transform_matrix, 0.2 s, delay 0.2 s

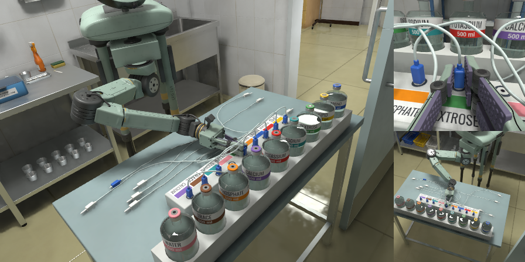R 726 232 77, 83 55 -8, 56 -83 1, 14. Base. Camera 1464 -99 666, -82 21 -53, 31 94 -12
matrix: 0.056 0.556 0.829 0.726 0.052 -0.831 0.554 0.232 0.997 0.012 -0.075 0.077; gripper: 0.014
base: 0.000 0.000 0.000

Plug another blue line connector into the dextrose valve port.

gripper: 0.026
